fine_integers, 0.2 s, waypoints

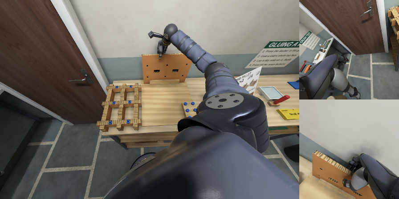R 611 -523 301, 5 7 -100, 83 -56 0, 36, tips 15 21 124, 21 73 125, 4 72 125, -12 73 122, -28 75 109. L 380 420 257, 0 0 -100, -100 0 0, 96, tips 15 12 123, 21 -106 124, 4 -106 125, -13 -107 122, -28 -104 102. Base. Head -38 55. Camera 107 -44 724, 45 -35 -82, -61 -79 0
61068,-52286,30146,-27387,-14496,-1194,3602,1500,2129,12419,2132,7252,12531,407,7209,12472,-1248,7309,12160,-2759,7515,10927,37996,41996,25668,22213,-22211,-6,9600,1507,1198,12309,2111,-10565,12424,399,-10619,12530,-1255,-10691,12154,-2814,-10437,10222,0,0,0,-6551,9664

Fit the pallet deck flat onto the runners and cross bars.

61057,-52281,30162,-27382,-14498,-1193,2572,1500,2929,12419,2132,6452,12531,407,6509,12472,-1248,6510,12160,-2759,6716,10927,37989,41989,25677,22215,-22212,-5,9600,1506,1196,12310,2112,-10563,12424,399,-10617,12531,-1256,-10692,12153,-2814,-10436,10223,4,-1,-3,-6548,9664
